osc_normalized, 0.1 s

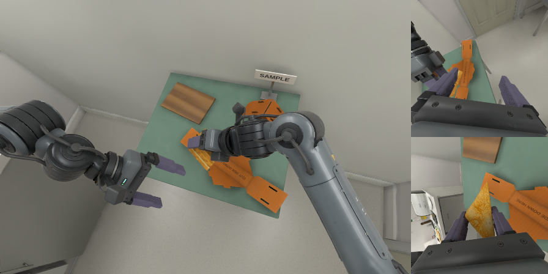R 413 -32 148, 0 69 -72, 22 -71 -67, 54. L 276 -4 214, 5 -66 -75, -82 40 -40, 94. Base. Camera 265 -169 670, 31 23 -92, 30 -94 -14

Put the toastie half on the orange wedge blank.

[-0.141, -0.021, 0.013, 0.116, 0.026, 0.130, -0.09, 0.000, 0.000, 0.000, 0.000, 0.000, 0.000, -0.94, 0.000, 0.000, 0.000]
